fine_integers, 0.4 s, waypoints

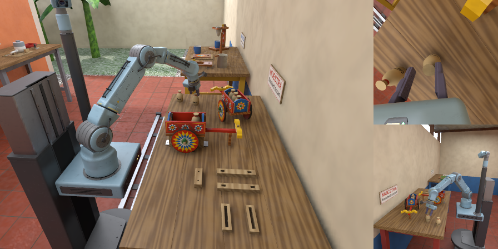R 469 552 77, 21 35 -91, 86 -50 0, 42. Base. Camera 520 -808 637, -8 86 -50, 100 8 -1
46925,55203,7707,-25004,-14376,-5343,4234,0,0,0

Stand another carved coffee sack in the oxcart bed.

46832,55338,7505,-24996,-14370,-5352,4234,5,30,-1
